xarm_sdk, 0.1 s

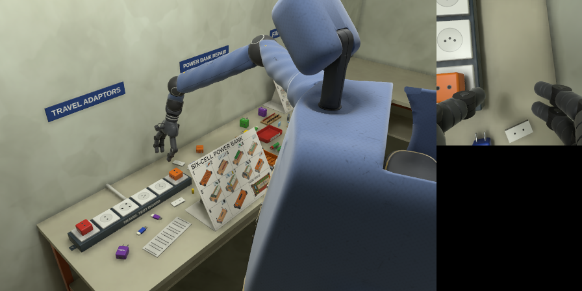R 856 -615 127, 18 23 -96, 87 -49 4, 66, tips 0 -45 176, 15 44 178, -15 43 178. Base. Camera -13 666 1134, 35 -77 -54, -91 -40 -1
arm.set_servo_cartesian([855.9, -615.0, 127.4, 177.3, -16.6, 61.7])
arm.set_gripper_position(366)
arm.move_thumb(0.0, -44.6, 176.4)
arm.move_index(15.2, 43.8, 178.3)
arm.move_middle(-15.2, 43.3, 177.6)
base.move(0.0, 0.0, 0.0)

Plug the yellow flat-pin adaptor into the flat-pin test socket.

arm.set_servo_cartesian([815.2, -667.5, 127.7, 178.4, -22.1, 60.3])
arm.set_gripper_position(367)
arm.move_thumb(0.0, -44.8, 176.4)
arm.move_index(15.2, 44.0, 178.2)
arm.move_middle(-15.2, 43.6, 177.6)
base.move(0.0, 0.1, 0.0)
